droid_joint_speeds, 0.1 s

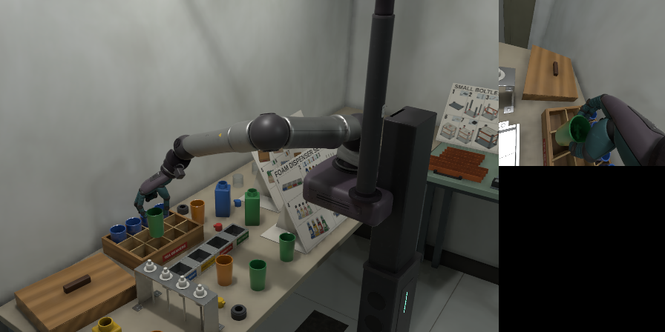R joints -78 76 -66 85 -69 -50 108, 518 425 186, -1 0 -100, 64 77 -1, 46, tips 15 15 125, 24 75 125, 6 76 125, -10 43 56, -22 42 51. Torso joints 880. Base. Camera -637 1313 1026, 59 -68 -43, -76 -65 0

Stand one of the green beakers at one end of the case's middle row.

[0.36, 0.21, -0.05, -0.82, -0.34, 0.05, 0.66, 0.68, 0.000, 0.000, 0.000, 0.000, 0.000, 0.000, 0.000, 0.000, 0.000, 0.000, 0.000, 0.000, 0.000, 0.000, 0.000, 0.003, 0.000, 0.000, 0.00]
